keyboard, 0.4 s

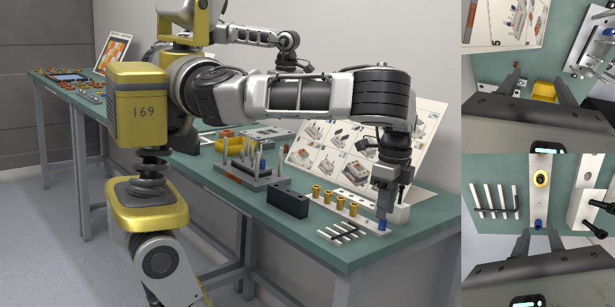R 365 430 925, 0 100 0, 64 0 77, 34. L 179 312 1408, 0 100 0, -82 0 -58, 68. Base. Camera 488, 1 32 95, 100 -4 0

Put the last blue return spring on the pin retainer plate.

R> f17 w1
